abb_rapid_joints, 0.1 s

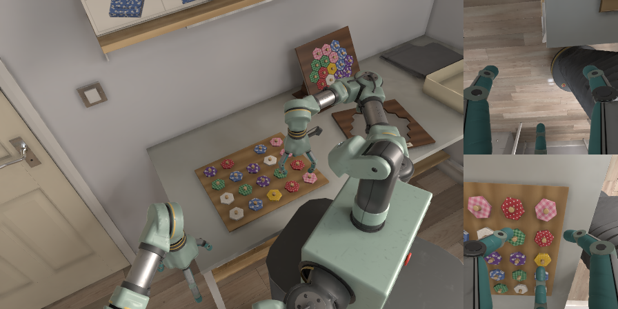R joints 96 63 -85 135 -120 116 88, 348 -272 905, 0 0 -100, -59 81 0, 89, tips 0 -58 147, 43 25 147, -43 25 147. L joints 97 56 -76 127 -122 130 -63, 375 252 959, 0 0 -100, 0 -100 0, 142, tips 0 82 147, 71 -41 147, -71 -41 147. Torso joints 265. Base. Camera -57 435 1781, 51 -50 -70, -78 -61 -14
T_ROB_R: MoveAbsJ [96.2,62.7,-85.4,135.0,-120.0,116.3,87.6], vmax, fine, tool0;
T_ROB_R: g_MoveTo 89.0;
T_ROB_R: Set_thumb [0.0,-57.8,146.8];
T_ROB_R: Set_index [43.2,25.0,146.8];
T_ROB_R: Set_middle [-43.2,24.7,146.8];
T_ROB_L: MoveAbsJ [96.7,55.8,-75.6,127.0,-121.6,129.8,-63.4], vmax, fine, tool0;
T_ROB_L: g_MoveTo 142.1;
T_ROB_L: Set_thumb [0.0,82.0,146.6];
T_ROB_L: Set_index [71.1,-41.0,146.5];
T_ROB_L: Set_middle [-71.1,-41.0,146.5];
Set_torso [265.1];
Set_base [0.0,0.0,0.0];

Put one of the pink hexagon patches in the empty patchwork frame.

T_ROB_R: MoveAbsJ [95.6,70.7,-88.2,139.3,-121.5,114.2,74.6], vmax, fine, tool0;
T_ROB_R: g_MoveTo 70.0;
T_ROB_R: Set_thumb [0.0,-49.4,146.8];
T_ROB_R: Set_index [33.2,19.0,139.7];
T_ROB_R: Set_middle [-33.2,18.7,139.7];
T_ROB_L: MoveAbsJ [96.7,55.8,-75.7,126.9,-121.6,129.7,-63.5], vmax, fine, tool0;
Set_base [-0.2,-0.1,0.0];
